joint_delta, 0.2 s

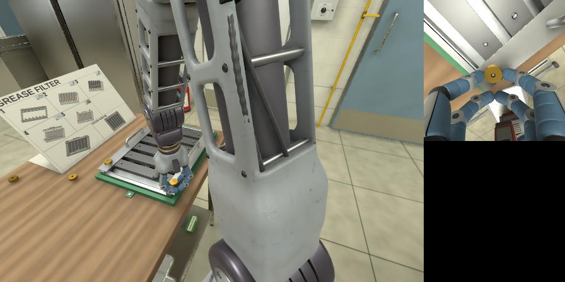R joints 14 15 140 1 26 94, 621 -84 57, 0 1 -100, -32 -95 -1, 25, tips 17 -21 146, 18 19 146, -18 7 143, -18 -8 143. Torso joints 392. Base. Camera 277 126 535, 53 -58 -62, -74 -67 0

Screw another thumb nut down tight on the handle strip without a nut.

R499500500497499499510t502494500i500505500m500513503r500487503 B500500500
